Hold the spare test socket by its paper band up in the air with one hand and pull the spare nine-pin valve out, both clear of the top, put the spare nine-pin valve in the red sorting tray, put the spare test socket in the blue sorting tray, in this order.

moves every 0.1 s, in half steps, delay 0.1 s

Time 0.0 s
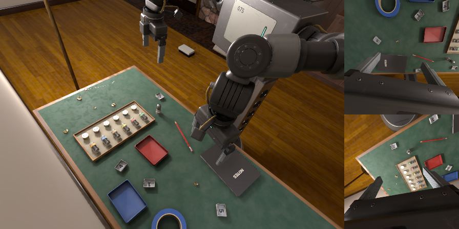C550 R492605411500600500551500414110e515508469 L537621321500600500449500586110e597536317

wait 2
R499502498500504500500
R497504497501512497500
R496510495501522497500
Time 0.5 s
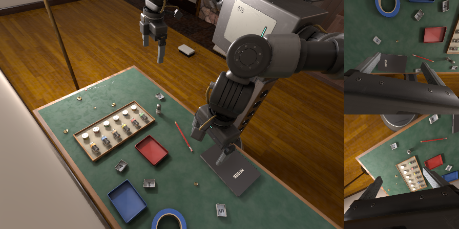C550 R492605411500600500551500414110e515508469 L537621321500600500449500586110e597536317

R494514494503532495500
R493518492503540495500
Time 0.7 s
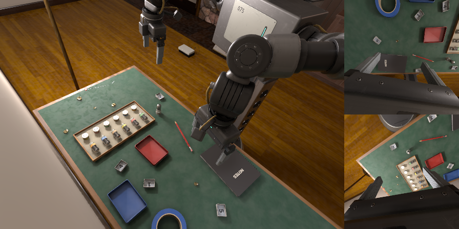C550 R491606411501600501545500411110e514509468 L537621321500600500449500586110e597536317

R492520488504548492500e480526484
R492526488506556492500e480530479
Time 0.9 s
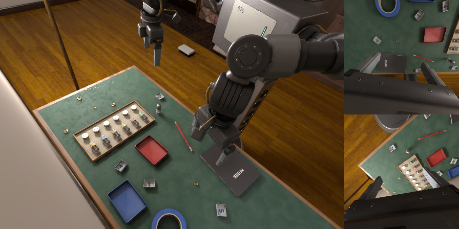C550 R491608410503600501534500406110e512511468 L537621321500600500449500586110e597536317

R491530486507564489500e476536479
R489534487509572489500e472542478
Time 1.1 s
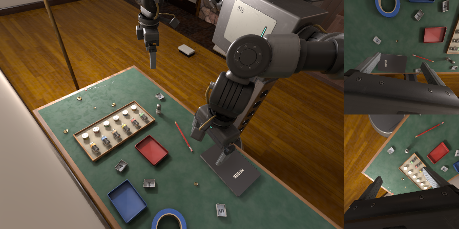C550 R490611408507600502512502401110e509516465 L537621321500600500449500586110e597536317

R489538485511578490500e469546477
R489542485515586489500e468552475
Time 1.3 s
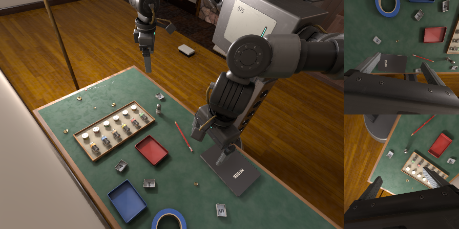C550 R489614407511599503488505401110e506520463 L537621321500600500449500586110e597536317

R491546484517590488500e468558473
R493548485521594487500e468560475
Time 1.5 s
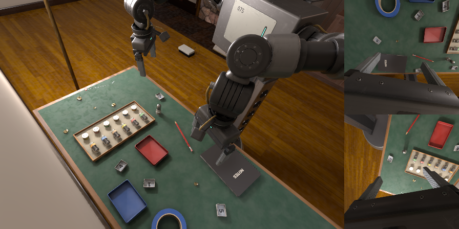C550 R488617406515599504468509406110e504522461 L537621321500600500449500586110e597536317

R496550487525598487500e468564475
R496552487527600487500e471566476
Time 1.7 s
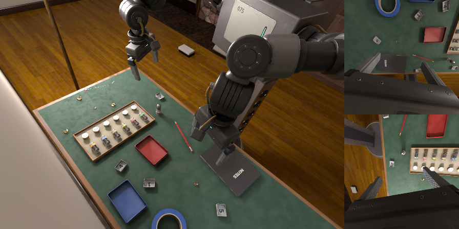C550 R487623404522597506436519426110e500531458 L537621321500600500449500586110e597536317

R498556488530602488500e472570478
R499558490534600487500e474574479
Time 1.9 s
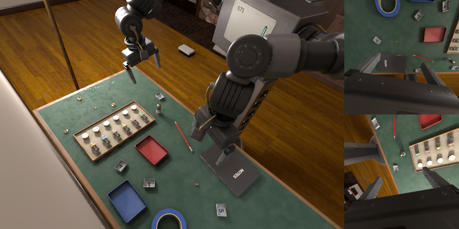C550 R487626403527596506420526445110e499534456 L537621321500600500449500586110e597536317

R503556491535600486500e477572480
R504558492540598487500e481572481
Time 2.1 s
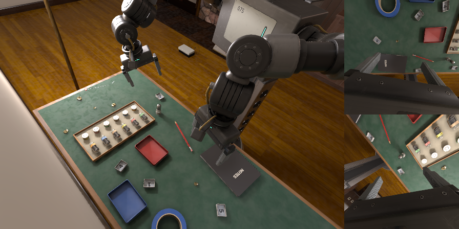C550 R487633402535593507408536486110e495545453 L537621321500600500449500586110e597536317

R504556494542596486500e482570485
R506556498544592487500
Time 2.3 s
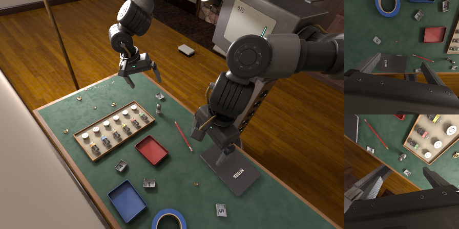C550 R487638401541591507410539520110e493551452 L537621321500600500449500586110e597536317

R508552497542586488500
R510550499542582488500e491566491
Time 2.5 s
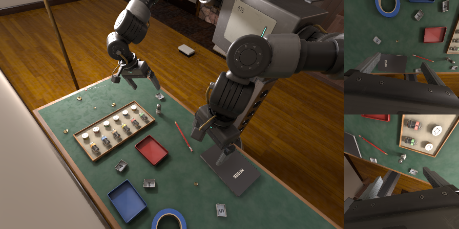C550 R488643401547588506423538551110e492558450 L537621321500600500449500586110e597536317

R510546499542576486500e489560493
R509544501540570487500e494556496
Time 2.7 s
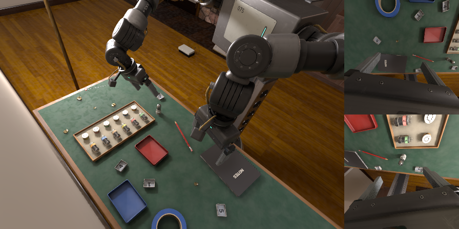C550 R488647400551586505436534569110e492561450 L537621321500600500449500586110e597536317

R509540501539562489500e499552492
R509536501535554491500e498546494
